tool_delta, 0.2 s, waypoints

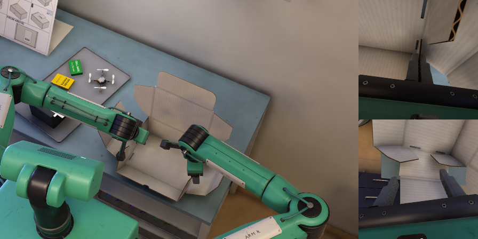R 165 1392 792, 14 98 14, 3 -14 99, 79. L -26 1482 968, 23 87 44, -89 0 46, 2. Base. Camera 2356, 6 82 57, 100 -8 0

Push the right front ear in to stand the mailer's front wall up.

R517485517510509542500 L502502508499503500498 B500500500
